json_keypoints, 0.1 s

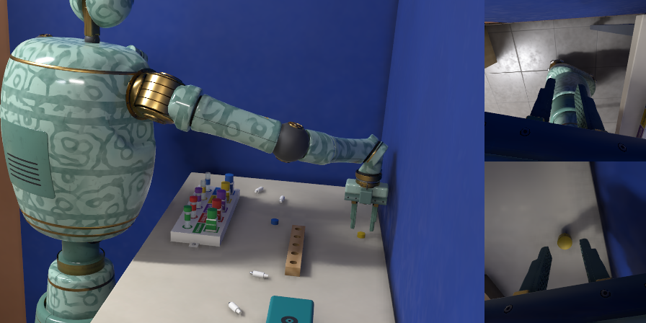R 493 -575 37, 0 0 -100, 41 -91 0, 40. L 400 221 176, 0 1 -100, 22 -98 -1, 28. Base. Camera -1013 -1267 731, 77 56 -31, 61 -79 5
{"right": {"points": [493.3, -575.3, 156.6, 480.5, -547.9, 36.7, 505.0, -602.4, 36.5]}, "left": {"points": [400.8, 220.2, 295.9, 405.6, 197.9, 175.7, 395.1, 244.5, 176.2]}, "base": [0.0, 0.0, 0.000]}

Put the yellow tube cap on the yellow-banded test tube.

{"right": {"points": [494.7, -575.2, 153.1, 481.8, -547.8, 33.2, 506.4, -602.3, 33.0]}, "left": {"points": [400.9, 220.3, 295.9, 405.6, 198.0, 175.7, 395.2, 244.6, 176.2]}, "base": [-0.1, 0.0, 0.000]}
